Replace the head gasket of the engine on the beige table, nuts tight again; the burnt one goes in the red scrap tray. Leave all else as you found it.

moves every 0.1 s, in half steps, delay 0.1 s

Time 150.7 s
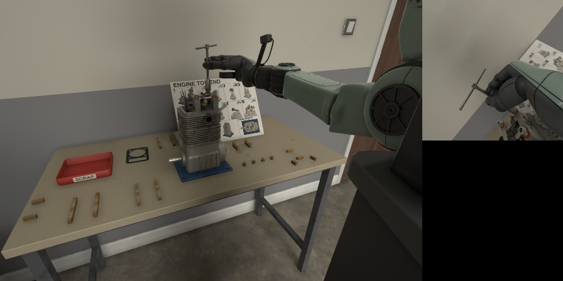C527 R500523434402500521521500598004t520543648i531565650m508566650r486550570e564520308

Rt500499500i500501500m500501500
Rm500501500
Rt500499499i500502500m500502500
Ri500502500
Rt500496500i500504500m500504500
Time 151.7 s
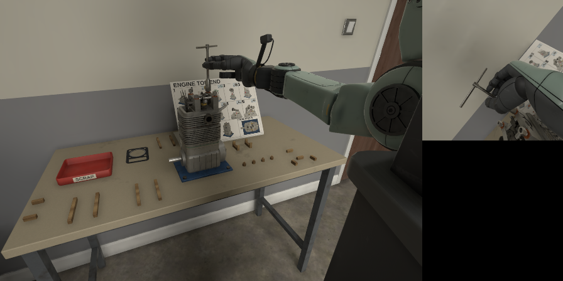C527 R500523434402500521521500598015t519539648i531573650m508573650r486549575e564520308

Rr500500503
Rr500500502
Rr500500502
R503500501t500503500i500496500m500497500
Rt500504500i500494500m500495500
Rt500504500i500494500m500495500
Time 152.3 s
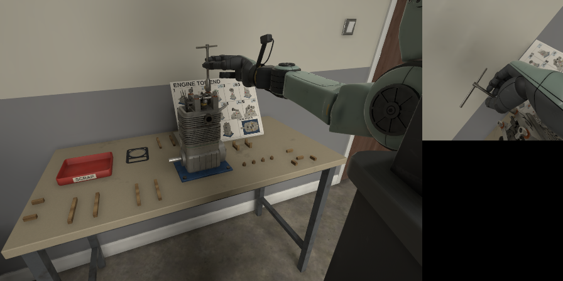C527 R500523434402500521521500598014t519540648i531572650m508573650r486549580e564520308

Rt500504500i500494499m500495500
Rt500504500i500494499m500495500
Rt500499500i500499500m500498500
Rt501504499i499498499m500499499r500500499
Rt501508497i499497498m499498498r500500496
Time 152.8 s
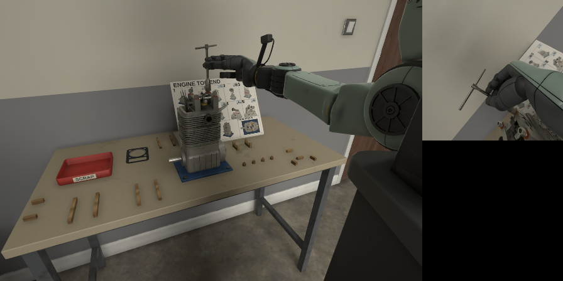C527 R500523434402500521521500598005t519542649i531566650m508567650r486549580e564520308

Ri499497499
Ri499496499m500497499r500500496
Rr500500497
R502498499t501510497i499493498m500495498r500500497
R502494499t501515495i498492497m499493496r500501497
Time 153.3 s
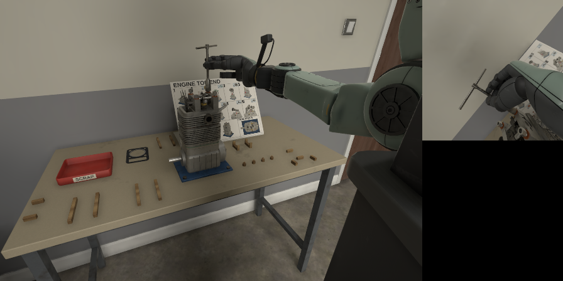C527 R500523434402500521521500598004t520543648i531566650m508567650r486549575e564520308

R500486500t502516495r500501497
R500480500m499493497r500501497
R500478500r500501497
R497480499499496498500r500501497
R488480497495486498500
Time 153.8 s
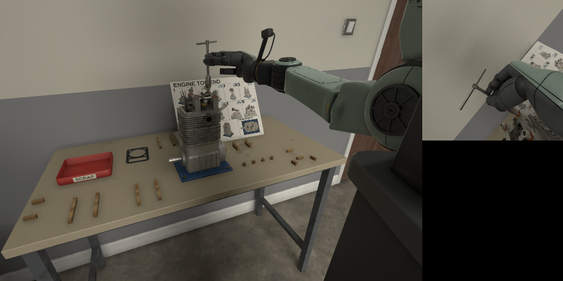C527 R501520434402500521521500598003t519544648i530565650m508566650r486550570e564520308

R477484493489470496500
R470492491484458494500
R469500489481452491500
R470502487480448489500
R467502484480446489500
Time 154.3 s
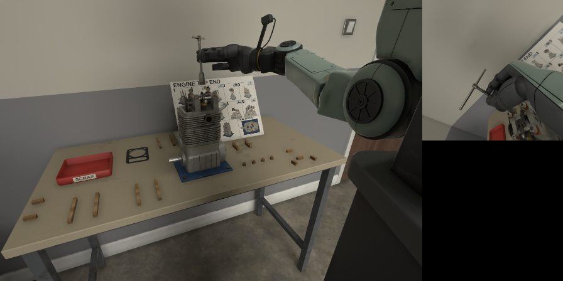C527 R494517430401505491492511599003t519544648i530565650m508566650r486551568e562521320

R465502485480446489500
R463502486479446487500
R466504487480450489500
R473508488485460491500
R483510492491472495500
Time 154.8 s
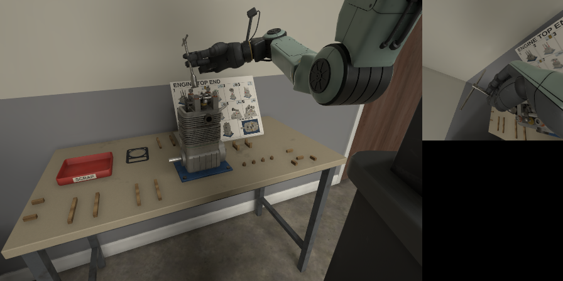C527 R486518424415508447452530582003t519544648i530565650m508566650r486551568e559517346

R493510494
R498508496
R499504498
R500502500499500498500
hold
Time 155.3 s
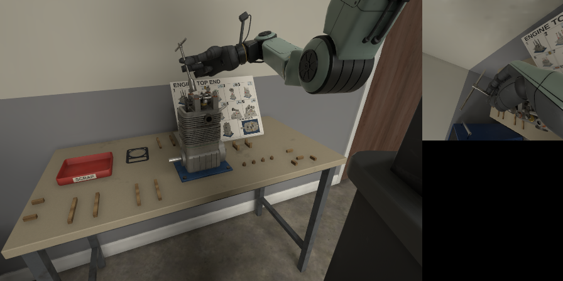C527 R483521422425507434440536571003t519544648i530565650m508566650r486551568e558515353

hold
R500498500
hold
hold
hold
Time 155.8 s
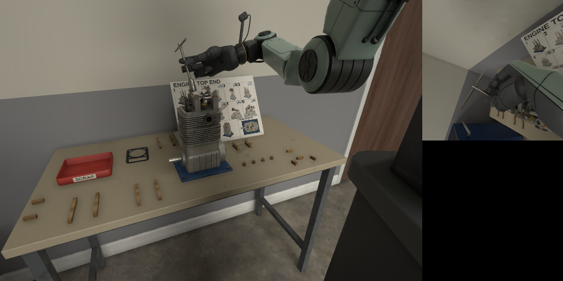C527 R483521422426507434440537571003t519544648i530565650m508566650r486551568e558515353

R501504502499502498500
R502508504497504497500
R501510502497504497500
R502510499t501515495r500501499
R503506497
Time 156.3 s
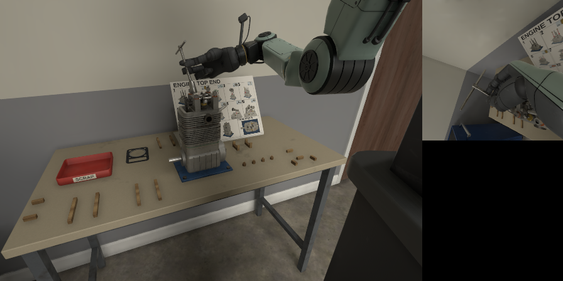C527 R483522423424507435442539572003t519544648i530565650m508566650r486551568e558515352

R507502495
R508500492
R508500492500496500500
R504500494495484504500
R500502496492476506500
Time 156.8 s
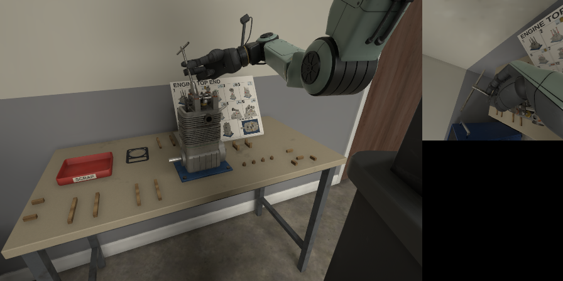C527 R485523421426506433440539570003t518544648i530565650m508567650r486552567e558515351

R500502500493482505500
R501500502498496501500
R507498497507516497500
R514496492515534494500
R516494491515540495500
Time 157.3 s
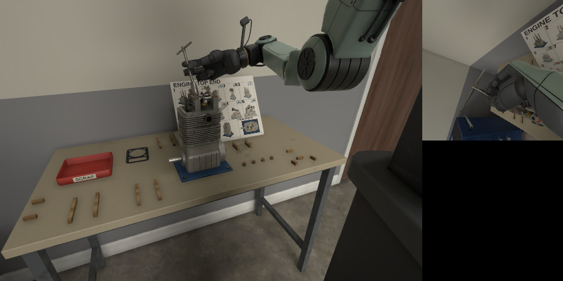C527 R486523421427506432439538569003t519544648i530565650m508567650r486552567e558514355

R514496492512528501500
R509498496509510505500
R502502499505488511500t503514496m500491496
R497502499501466517500
R498500496500456520500
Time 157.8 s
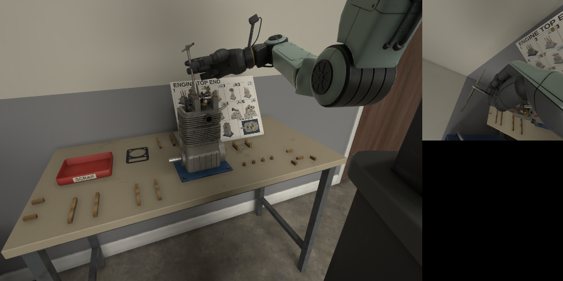C527 R488523419421507439443529577003t519544648i530565650m508567650r486552567e560518342

R503500497504468518500
R508498494506488515500
R513498490510514509500
R516498486511538504500
R518498486511548504500
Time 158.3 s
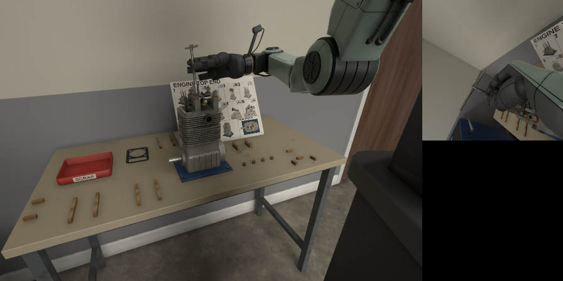C527 R490522418427502432433516573003t519544649i530565650m509566650r486552567e560515351

R512498488510532509500
R508500492509508511500
R502502499507486510500
R500502504504474509500
R498502505502480505500
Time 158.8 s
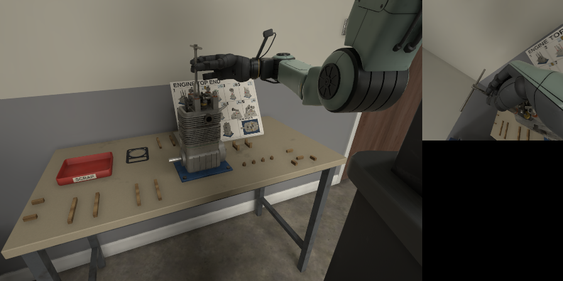C527 R492522416419501441441504580003t519544648i530565650m509566650r486552567e561519338

R499502503501492502500
R499502498
R497502499
hold
Rt502515495i499494498m499492496
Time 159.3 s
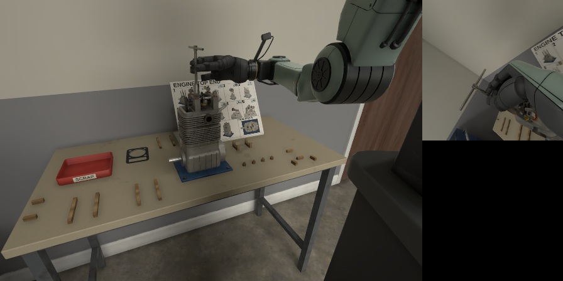C527 R491523416423500436436502577003t519543649i530565650m509566650r486552567e561517345

hold
hold
hold
hold
Rt501508498i500497499m499496498
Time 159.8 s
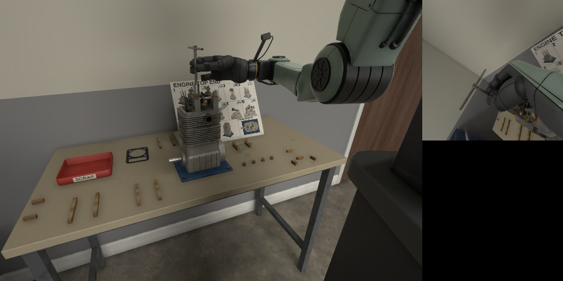C527 R491523416423500436436503577003t519544648i530565650m509566650r486552567e561517345

Rt501500500i499500500m500499500
Rt500499500i500501500m500501500
hold
Rt500500499i500501500m500501500
Rt500499500i500502500m500501500
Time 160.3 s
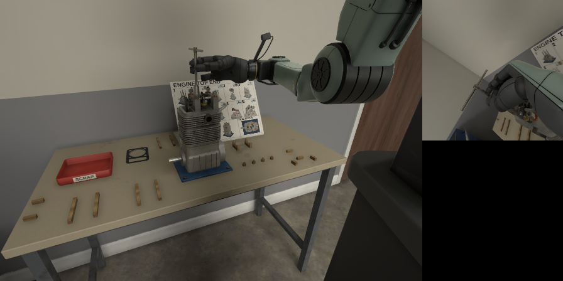C527 R491523416423500436436503577006t519542649i530567650m508567650r486552567e561517345

Rt500495500i500505500m500506500r500500501
Rt500492500i500509500m500510499r500498506
Rt501490500i500512500m500511500
Rt501489500i500512500m500511500r500499506
Rt500489500i500512500m500511500r500499506
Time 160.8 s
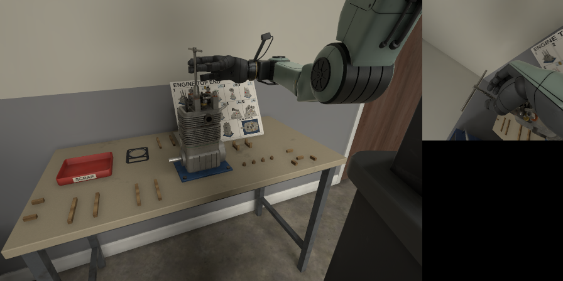C527 R491523416423500436436503577027t519532649i530578650m508578650r486550572e561517345

Rt500489500i500511500m500511500r500499506
Rt500489500i500511500m500511500
Rt500489500i500511500m500511500
Rt500489500i500510500m500510500r500500501
Rt500494500
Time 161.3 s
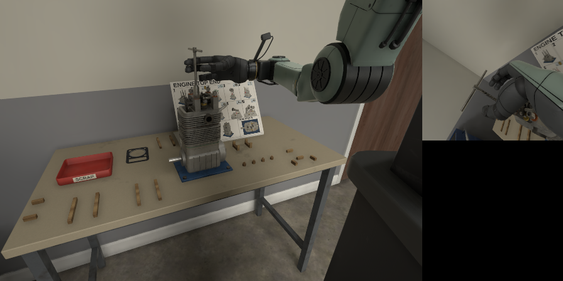C527 R491523416423500436436503577061t519516649i530596650m509596650r486549579e561517345

hold
hold
R501500502
R503500503
R513498510501502497500
R526496519503504492500
